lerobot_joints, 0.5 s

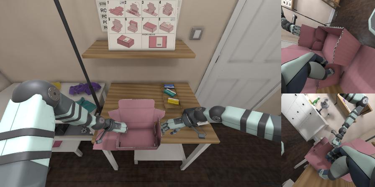R joints 112 55 47 107 18 -35 -116, 433 -151 897, 0 25 -97, -1 97 25, 36, tips 13 15 104, 17 64 105, 4 63 105, -10 65 102. L joints 118 11 2 107 -33 1 -104, 481 114 824, 34 0 -94, 1 100 0, 0, tips 13 -35 104, 17 -46 105, 3 -42 105, -10 -37 101. Torso joints 715. Base. Head 0 42. Camera 137 -1 1455, 74 0 -67, 0 -100 0
{"right_j1.pos": 111.5, "right_j2.pos": 55.5, "right_j3.pos": 46.7, "right_j4.pos": 107.1, "right_j5.pos": 17.9, "right_j6.pos": -34.8, "right_j7.pos": -116.3, "right_grip.pos": 44, "right_thumb_x.pos": 12.6, "right_thumb_y.pos": 15.4, "right_thumb_z.pos": 104.2, "right_index_x.pos": 17.2, "right_index_y.pos": 63.9, "right_index_z.pos": 105.3, "right_middle_x.pos": 3.9, "right_middle_y.pos": 63.3, "right_middle_z.pos": 104.9, "right_ring_x.pos": -10.3, "right_ring_y.pos": 64.5, "right_ring_z.pos": 101.9, "left_j1.pos": 118.4, "left_j2.pos": 11.4, "left_j3.pos": 1.9, "left_j4.pos": 107.2, "left_j5.pos": -32.8, "left_j6.pos": 0.8, "left_j7.pos": -104.2, "left_grip.pos": 0, "left_thumb_x.pos": 13.3, "left_thumb_y.pos": -35.0, "left_thumb_z.pos": 104.0, "left_index_x.pos": 17.1, "left_index_y.pos": -46.4, "left_index_z.pos": 105.3, "left_middle_x.pos": 3.3, "left_middle_y.pos": -41.9, "left_middle_z.pos": 104.5, "left_ring_x.pos": -9.9, "left_ring_y.pos": -37.3, "left_ring_z.pos": 101.0, "t1.pos": 714.6, "forward.pos": 0.0, "left.pos": 0.0, "turn_left.pos": 0.0, "pan.pos": 0.1, "tilt.pos": 41.9}

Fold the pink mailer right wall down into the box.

{"right_j1.pos": 108.2, "right_j2.pos": 46.1, "right_j3.pos": 49.1, "right_j4.pos": 108.5, "right_j5.pos": 15.9, "right_j6.pos": -25.6, "right_j7.pos": -110.1, "right_grip.pos": 45, "right_thumb_x.pos": 12.8, "right_thumb_y.pos": 15.3, "right_thumb_z.pos": 104.0, "right_index_x.pos": 16.9, "right_index_y.pos": 63.2, "right_index_z.pos": 105.3, "right_middle_x.pos": 3.9, "right_middle_y.pos": 63.9, "right_middle_z.pos": 104.5, "right_ring_x.pos": -10.2, "right_ring_y.pos": 64.7, "right_ring_z.pos": 101.9, "left_j1.pos": 117.9, "left_j2.pos": 11.4, "left_j3.pos": 2.0, "left_j4.pos": 106.6, "left_j5.pos": -32.8, "left_j6.pos": 0.5, "left_j7.pos": -104.2, "left_grip.pos": 0, "left_thumb_x.pos": 9.0, "left_thumb_y.pos": -60.6, "left_thumb_z.pos": 91.0, "left_index_x.pos": 16.2, "left_index_y.pos": -26.6, "left_index_z.pos": 95.2, "left_middle_x.pos": 3.5, "left_middle_y.pos": -35.7, "left_middle_z.pos": 101.4, "left_ring_x.pos": -9.3, "left_ring_y.pos": -34.6, "left_ring_z.pos": 99.6, "t1.pos": 714.4, "forward.pos": 0.1, "left.pos": 0.0, "turn_left.pos": 0.0, "pan.pos": 0.1, "tilt.pos": 41.9}
